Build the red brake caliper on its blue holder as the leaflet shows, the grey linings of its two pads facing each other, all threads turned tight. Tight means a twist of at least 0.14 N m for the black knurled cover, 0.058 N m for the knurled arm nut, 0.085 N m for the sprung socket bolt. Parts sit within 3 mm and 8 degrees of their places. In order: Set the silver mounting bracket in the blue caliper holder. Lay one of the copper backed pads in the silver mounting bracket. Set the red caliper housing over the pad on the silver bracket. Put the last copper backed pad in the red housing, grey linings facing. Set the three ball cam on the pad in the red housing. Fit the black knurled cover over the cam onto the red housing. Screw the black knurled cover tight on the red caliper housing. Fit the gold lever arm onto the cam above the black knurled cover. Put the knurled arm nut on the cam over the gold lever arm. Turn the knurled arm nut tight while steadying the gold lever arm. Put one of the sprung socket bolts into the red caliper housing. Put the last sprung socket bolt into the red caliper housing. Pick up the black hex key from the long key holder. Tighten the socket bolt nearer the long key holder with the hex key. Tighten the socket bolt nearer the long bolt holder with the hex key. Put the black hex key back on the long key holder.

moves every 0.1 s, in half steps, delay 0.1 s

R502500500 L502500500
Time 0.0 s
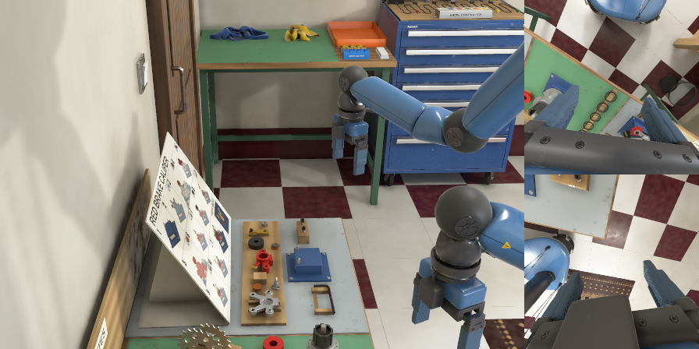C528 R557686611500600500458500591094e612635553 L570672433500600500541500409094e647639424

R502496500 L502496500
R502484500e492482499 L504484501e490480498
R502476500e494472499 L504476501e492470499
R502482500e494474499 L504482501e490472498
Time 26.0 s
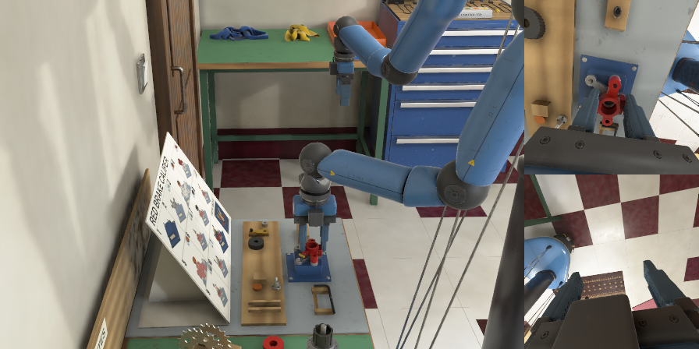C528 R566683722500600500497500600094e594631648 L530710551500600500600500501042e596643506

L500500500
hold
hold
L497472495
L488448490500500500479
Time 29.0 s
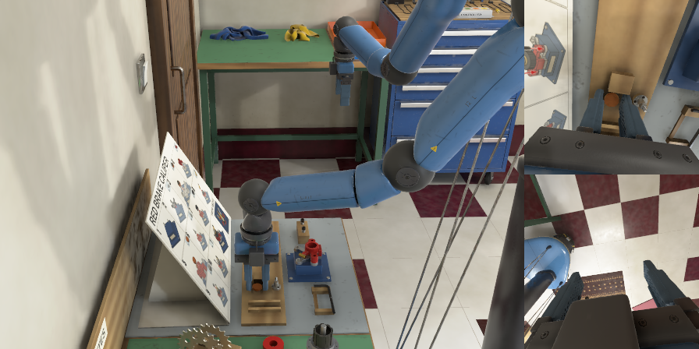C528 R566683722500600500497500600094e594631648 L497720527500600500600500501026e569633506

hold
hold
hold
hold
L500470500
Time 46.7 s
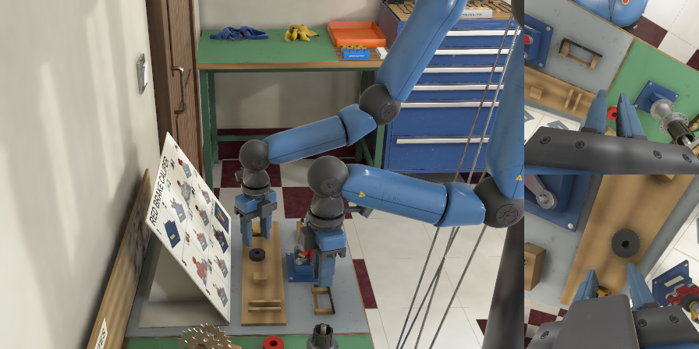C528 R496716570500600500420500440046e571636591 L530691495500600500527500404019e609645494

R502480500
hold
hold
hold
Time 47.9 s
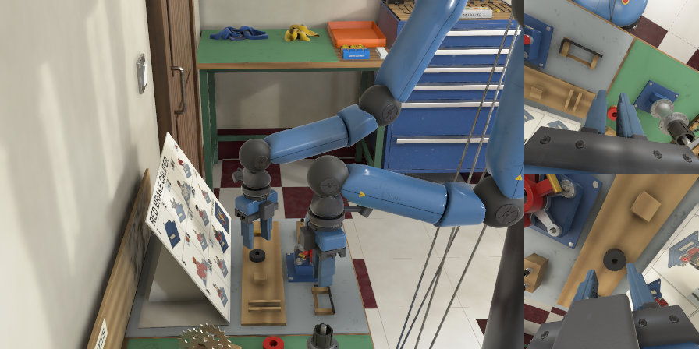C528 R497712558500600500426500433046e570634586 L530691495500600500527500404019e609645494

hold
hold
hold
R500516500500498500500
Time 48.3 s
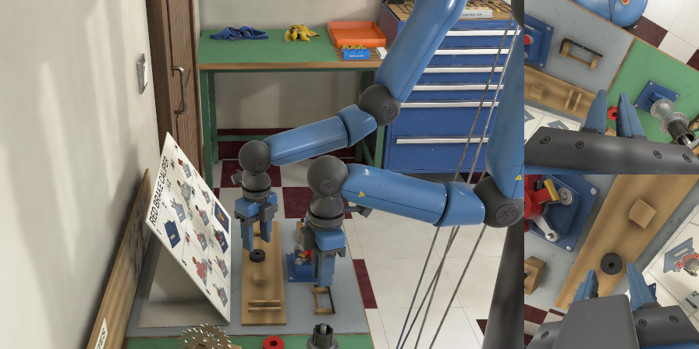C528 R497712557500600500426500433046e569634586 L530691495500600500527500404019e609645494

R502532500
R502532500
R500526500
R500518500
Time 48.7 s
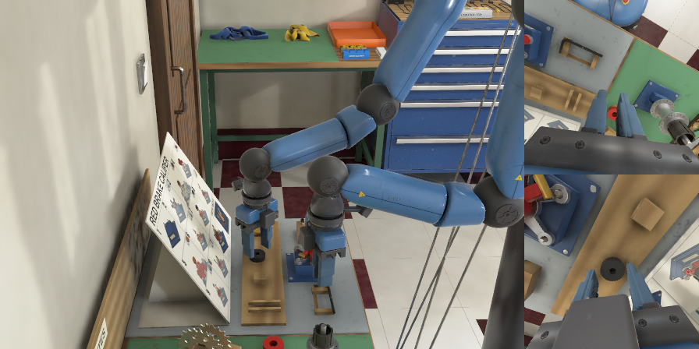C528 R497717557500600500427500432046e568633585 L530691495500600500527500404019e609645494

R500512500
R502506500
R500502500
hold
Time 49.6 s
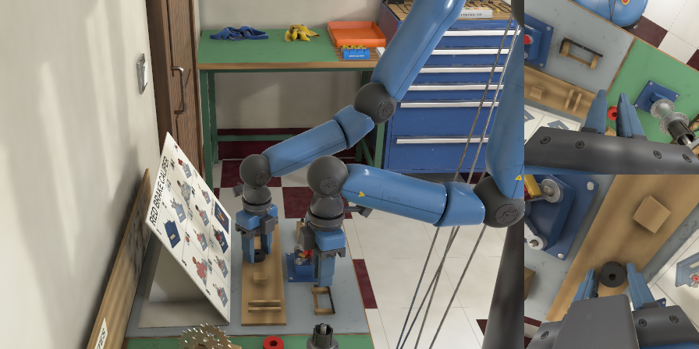C528 R497720557500600500427500432046e566632585 L530691495500600500527500404019e609645494

R500498500500500500460
R500500500500500500490
R500500500500500500490
R500500500500500500490
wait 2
R502498500
hold
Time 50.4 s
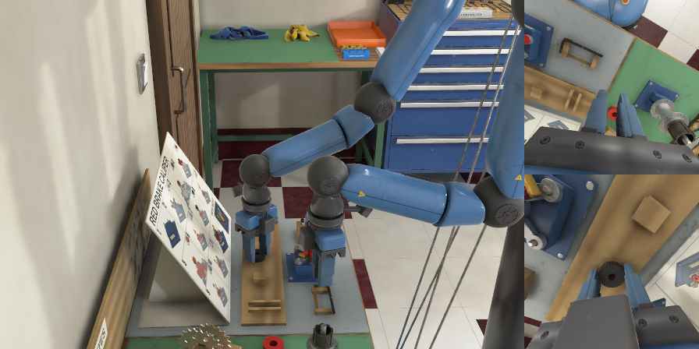C528 R497720557500600500427500432038e566632584 L530691495500600500527500404019e609645494

hold
R500500500
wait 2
R500468500
R500438500
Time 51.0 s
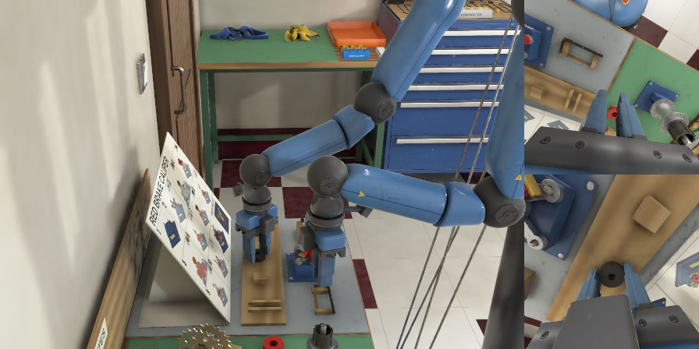C528 R497720557500600500427500432038e566632584 L530691495500600500527500404019e609645494

R502426500
R504426501
R508428499500492500500
R519436495500480500500
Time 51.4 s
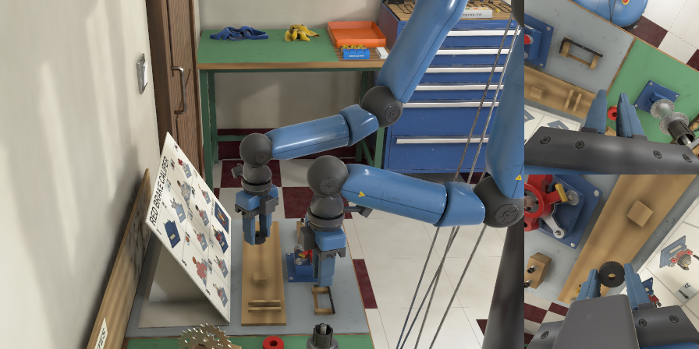C528 R498705557500600500427500432038e571635586 L530691495500600500527500404019e609645494

R544462489500456498500
R566490483500436498500
R576504481500426500500
R578506481500424500500
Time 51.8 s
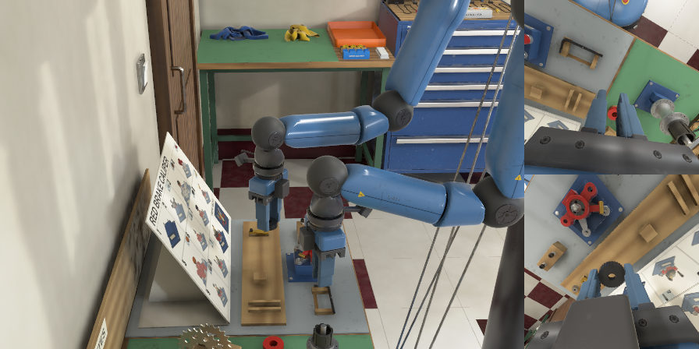C528 R506697555500600500451500413038e579639588 L530691495500600500527500404019e609645494

R578508483500426500500
R574508484500428500500
R561506486500440498500
R545504487500454498500
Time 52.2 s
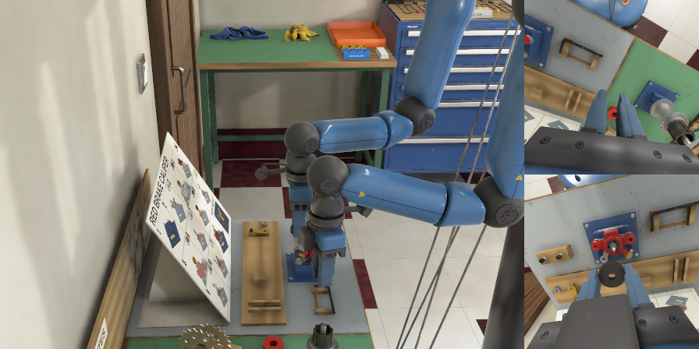C528 R524698551499600500507500400038e593643591 L530691495500600500527500404019e609645494

R524502492500474500500
hold
hold
hold
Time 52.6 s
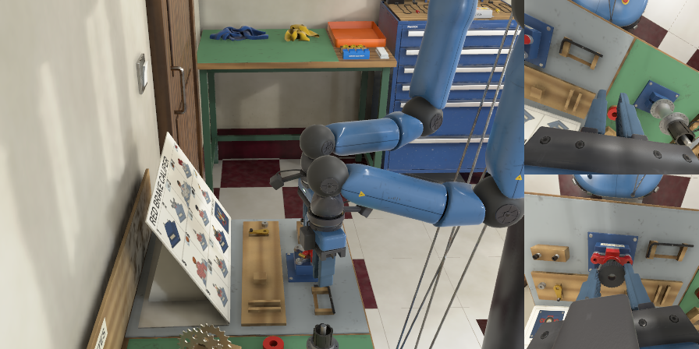C528 R530699549500600501528501404038e597644593 L530691495500600500527500404019e609645494

hold
R500508500
R498518500
R498520500
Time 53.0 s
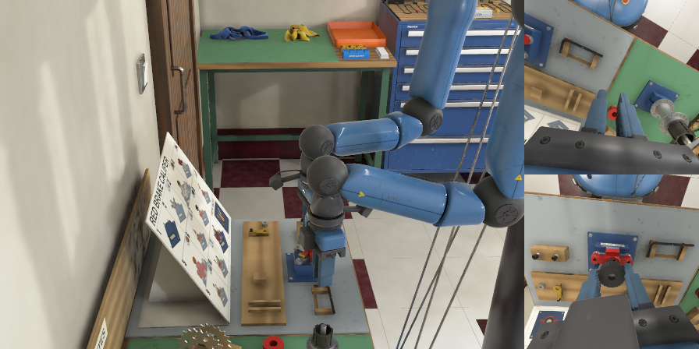C528 R530699549500600500528501404038e597644593 L530691495500600500527500404019e609645494

R498516500
R500512500
R500508502
R502506502
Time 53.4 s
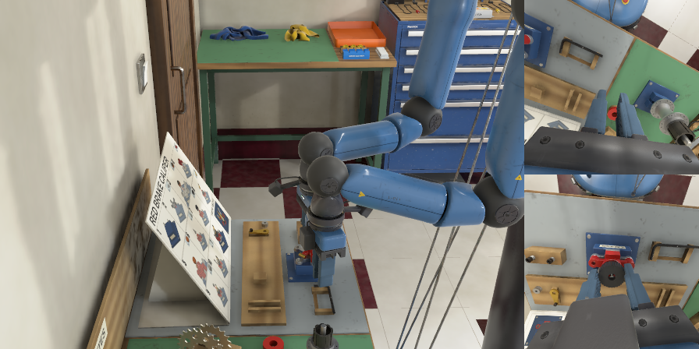C528 R529703549500600500528501404038e596644593 L530691495500600500527500404019e609645494

R500506500
hold
hold
hold
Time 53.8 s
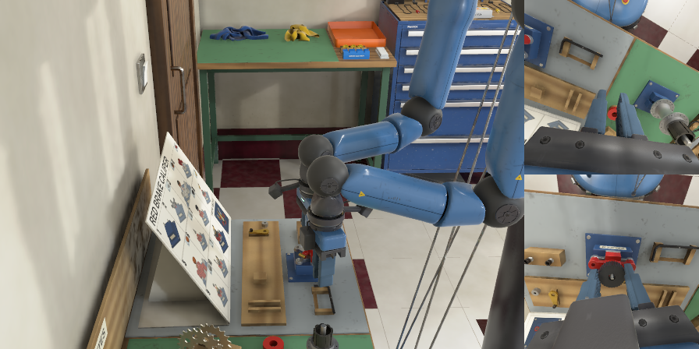C528 R529705549500600500528501404038e596644593 L530691495500600500527500404019e609645494

hold
R502504500
R502506500
R500508500
R500506500
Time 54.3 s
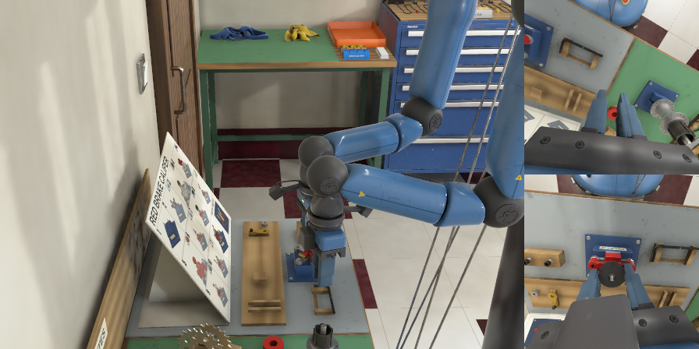C528 R529706549500600500528501404038e596644593 L530691495500600500527500404019e609645494

R500504500
hold
hold
R500500500500546500505
R500500500500592500500
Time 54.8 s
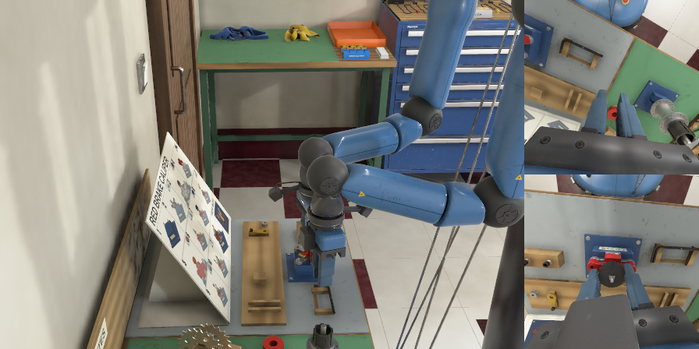C528 R529706549500600500528500404038e596644593 L530691495500600500527500404019e609645494

R500500500500606500500
R500500500500606500500
R500500500500606500500
R500500500500606500500
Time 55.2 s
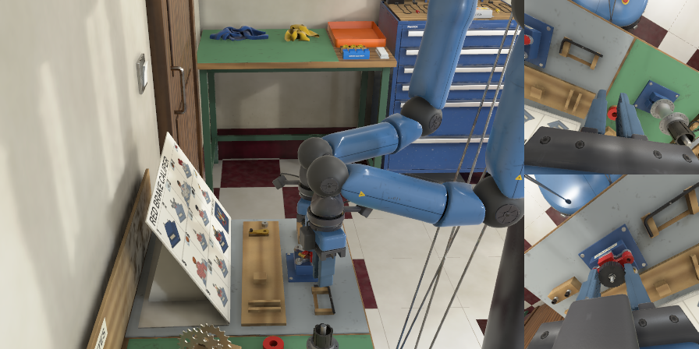C528 R529706549500600500455500411039e596644593 L530691495500600500527500404019e609645494

R500500500500608500500
R500500500500608500500
R500500500500606500500
R500500500500606500500
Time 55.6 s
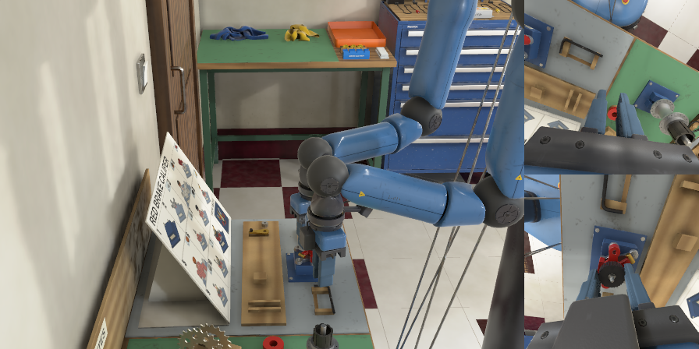C528 R529706549500600500404500472039e596644593 L530691495500600500527500404019e609645494

R500500500500606500500
R500500500500606500500
R500500500500606500500
R500500500500608500500
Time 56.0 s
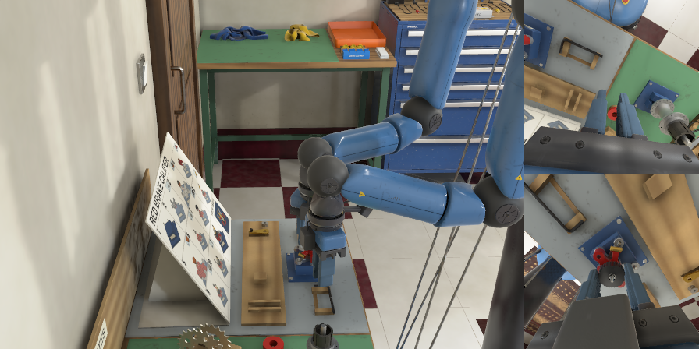C528 R530706549500600500409500542039e596644593 L530691495500600500527500404019e609645494

R500500500500608500500
R500500500500606500500
R498500500500606500500
R498500500500606500500
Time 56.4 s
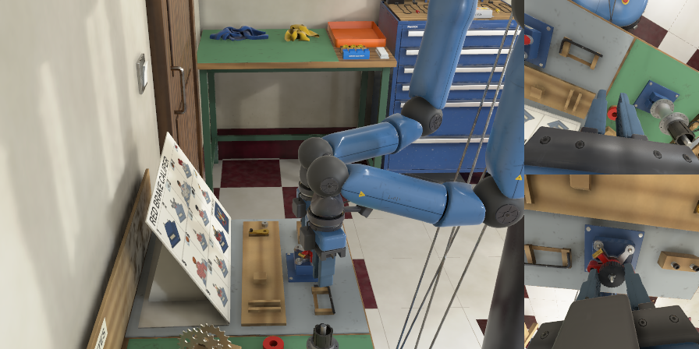C528 R530706549500600500478500598039e597644593 L530691495500600500527500404019e609645494

R498500500500606500500
R500500500500606500500
R500500500500608500500
R500500500500608502500
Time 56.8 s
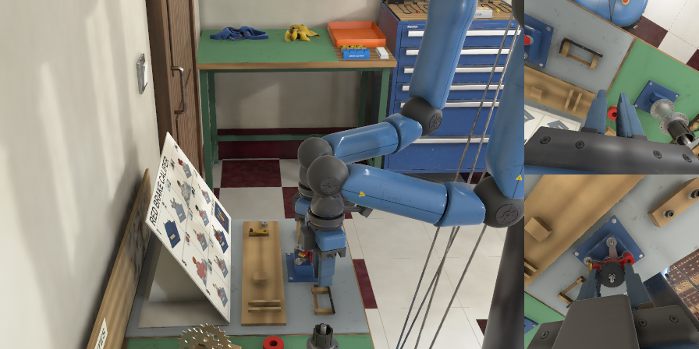C528 R530706549500600500556500583039e596644593 L530691495500600500527500404019e609645494

R500500500500606502500
R500500500500606500500
R500502500500606500500
R498500500500606500500
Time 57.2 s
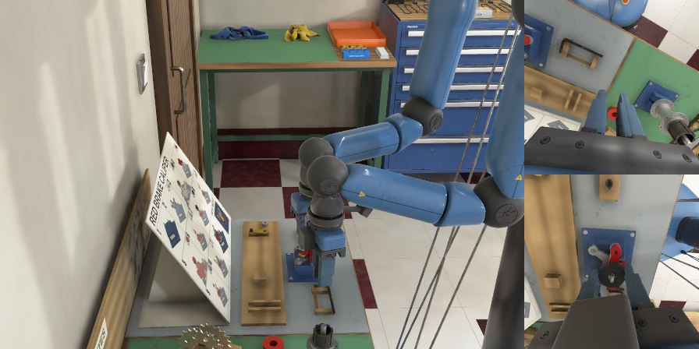C528 R530706549500600500599500516039e597644593 L530691495500600500527500404019e609645494

R500500502500606500500
R500500502500600500500
R500500500500562500500
R500500500500522500500
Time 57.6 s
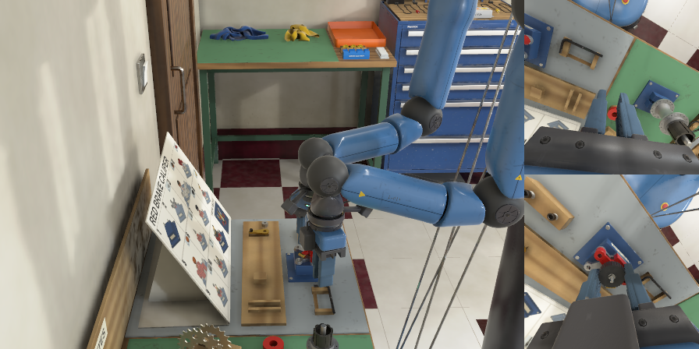C528 R529707549500600500585500448039e596644593 L530691495500600500527500404019e609645494

hold
hold
R500500500500500500510
R500500500500500500505
hold
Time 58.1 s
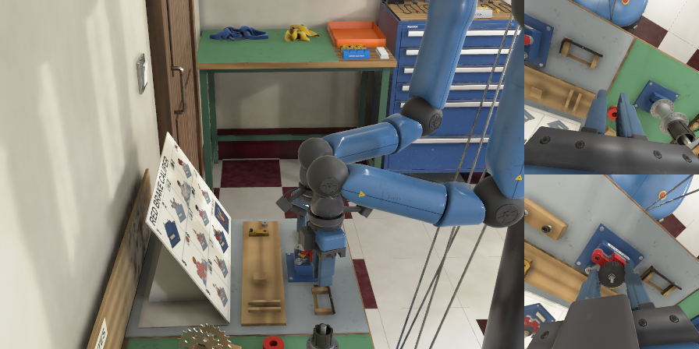C528 R529707549500600500574500433039e596644593 L530691495500600500527500404019e609645494

hold
R500500500
hold
R500500500500492500500
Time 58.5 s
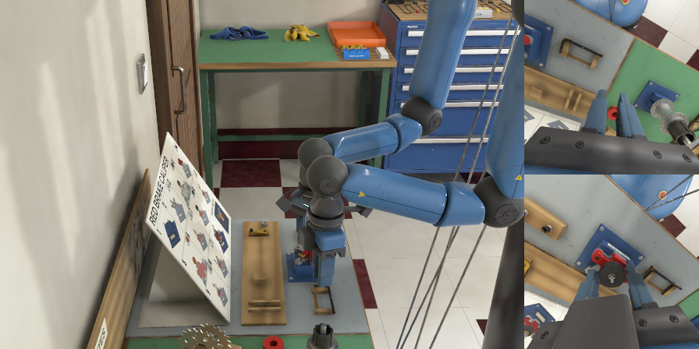C528 R529707549500600500574500433044e596644593 L530691495500600500527500404019e609645494

R500498500500454500500
R500498500500414500500
R502498500500396500500
R502500500500394500500
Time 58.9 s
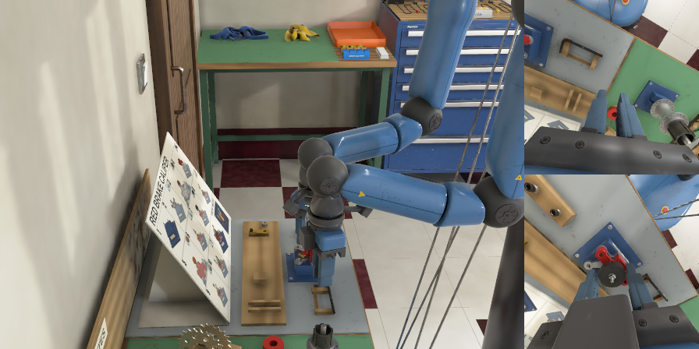C528 R529707549500600500592500462044e596644593 L530691495500600500527500404019e609645494

R500500500498394500500
R500500500498392500500
R500500500500392502500
R500500500500394502500
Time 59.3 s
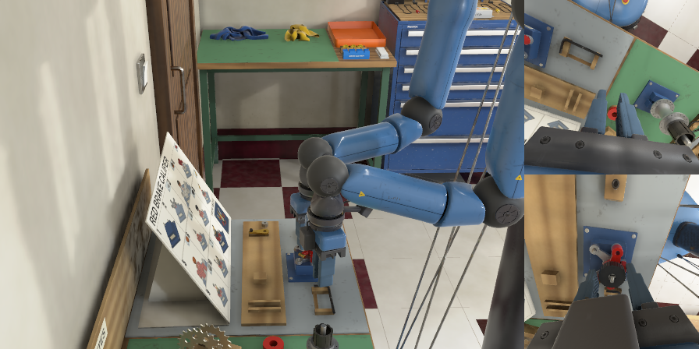C528 R529707549500600499591500542044e597644593 L530691495500600500527500404019e609645494

R500498500500394500500
R500498500500394500500
R500500500500394500500
R502500500500392500500
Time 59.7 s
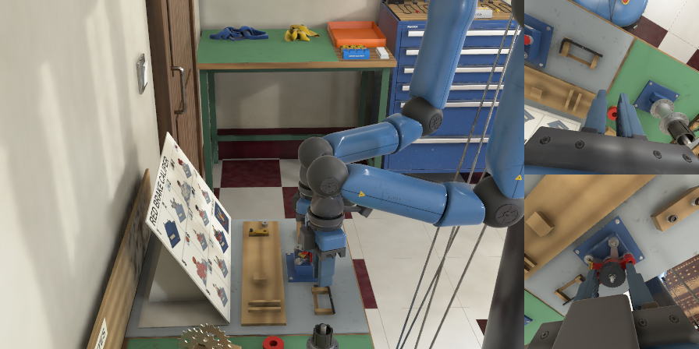C528 R529706549500600499532501595044e597644593 L530691495500600500527500404019e609645494

R502500500500392500500
R500500500500394500500
R500498500500394500500
R500498500500394502500
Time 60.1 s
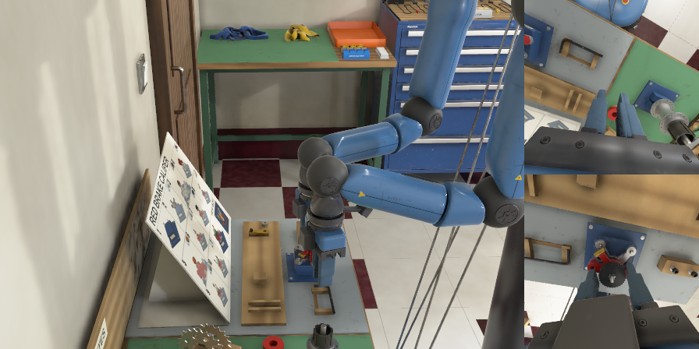C528 R530707549501600499452501588044e596644593 L530691495500600500527500404019e609645494

R500500500500394502500
R500500500500392500500
R500500500500392500500
R500500500500394502500
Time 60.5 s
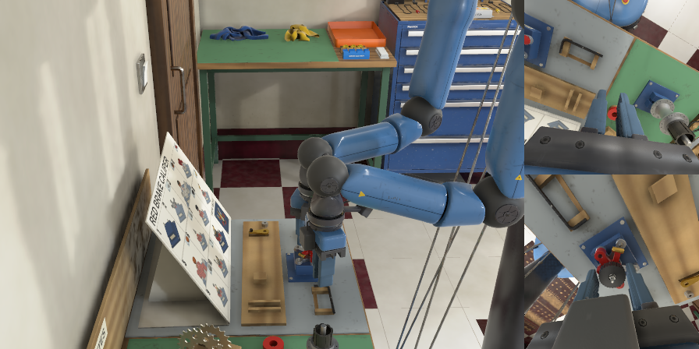C528 R530706549501600499403501525044e596644593 L530691495500600500527500404019e609645494

R500500500500394502500
R500498500500394500500
R500498500500394500500
R500500500500392500500
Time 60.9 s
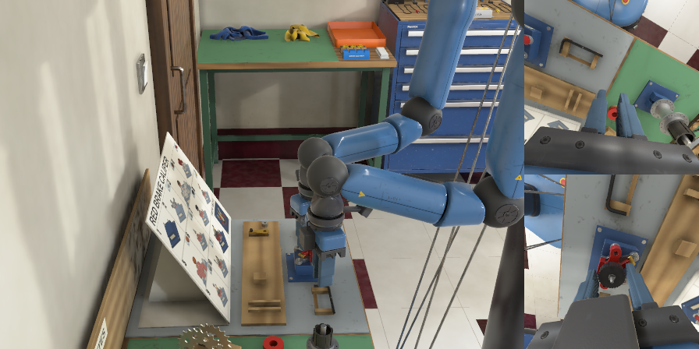C528 R530706549501600500416500446044e596644593 L530691495500600500527500404019e609645494

R500500500500392500500
R500500500500392502500
R502500500500394502500
R502500500500402500500
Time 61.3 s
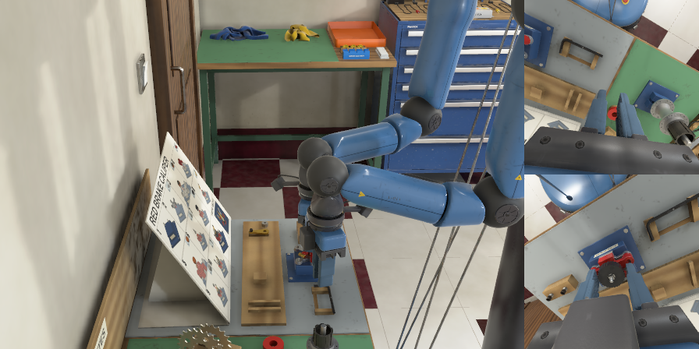C528 R529706549500600500482500402044e596644593 L530691495500600500527500404019e609645494

R500498500500438500500
hold
R500500500500498500500
R500500500500500500491
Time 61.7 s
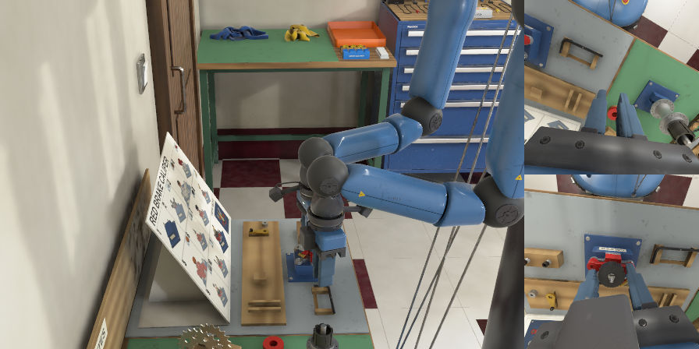C528 R530706549500600500529500404044e596644593 L530691495500600500527500404019e609645494

hold
hold
hold
hold
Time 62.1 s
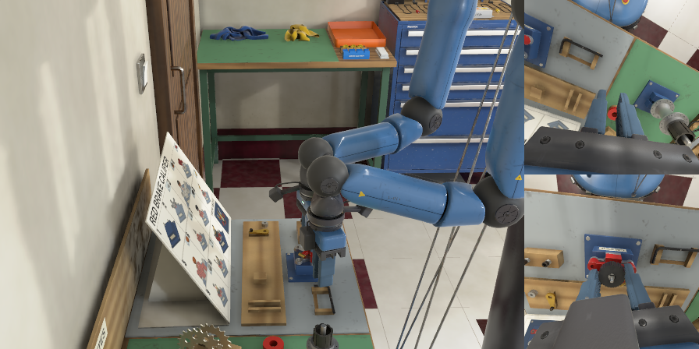C528 R529706549500600500529500404039e596644593 L530691495500600500527500404019e609645494

hold
R500500500500508500495
R500500500500546500500
R500502500500586500500
R500502500500602500500
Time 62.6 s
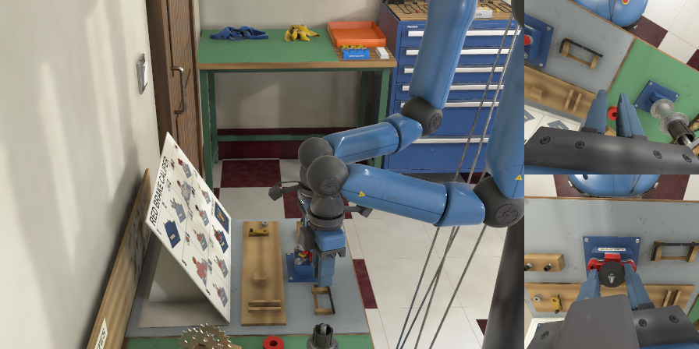C528 R529706549500600500514500401039e596644593 L530691495500600500527500404019e609645494

R500502500500606500500
R500502500500608500500
R500502500500608500500
R500502500500606500500
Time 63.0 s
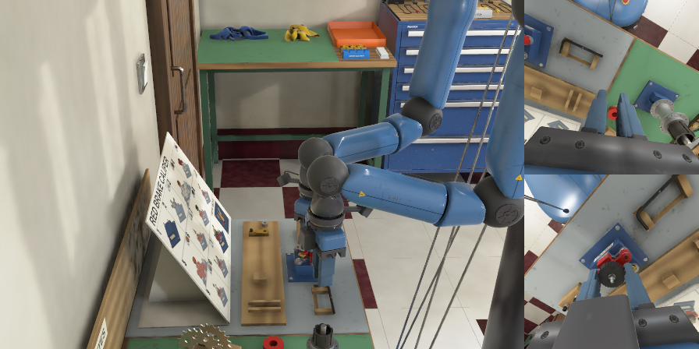C528 R529706549500600500439500421039e596644593 L530691495500600500527500404019e609645494

R500502500500606500500
R500502500500606500500
R500502500500608500500
R500502500500608500500
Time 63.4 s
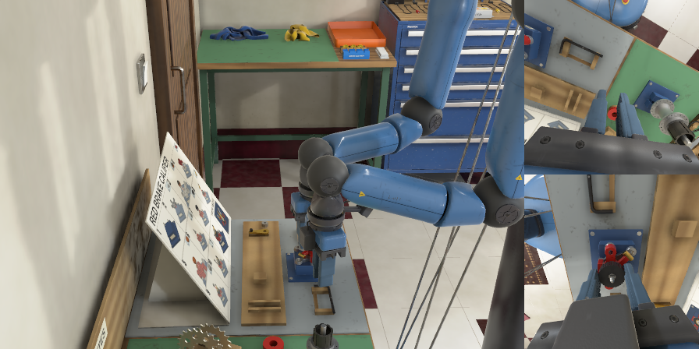C528 R530706549500600500402500480039e596644593 L530691495500600500527500404019e609645494

R500502500498608500500
R500502500498608500500
R500502500500606500500
R500502500500606498500
